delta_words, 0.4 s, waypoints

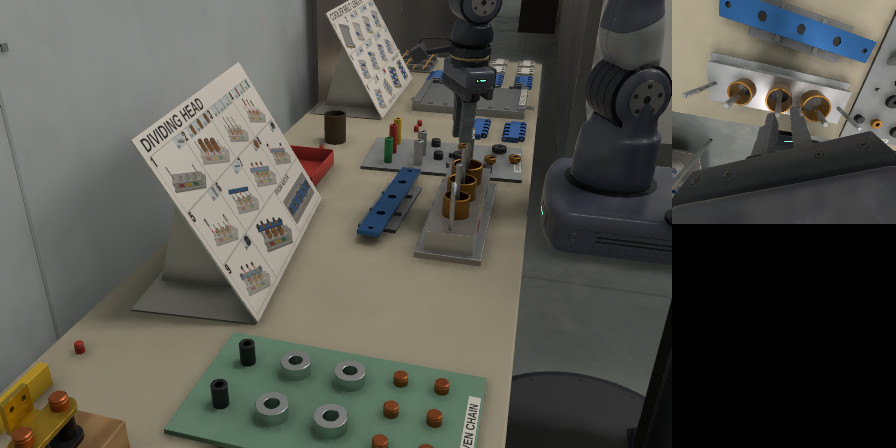R 217 387 1099, -1 100 0, -21 0 98, 19. Base. Camera 551, 0 46 89, 100 1 0

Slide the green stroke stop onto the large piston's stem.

R left 66 down 23 away 147 cw 17 tipright 1 open 12
